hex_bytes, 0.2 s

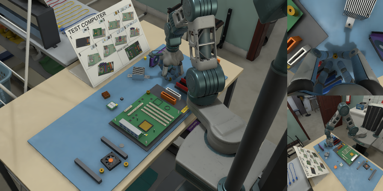R 136 1023 1135, 0 100 0, 58 0 82, 26, tips 0 -23 158, 23 0 158, 0 23 157, -23 0 157. Base. Camera 1070, 0 72 70, 100 -1 0

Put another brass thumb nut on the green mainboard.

80080080B8077FA7F4D66800800800800800800800800800800800800800800800
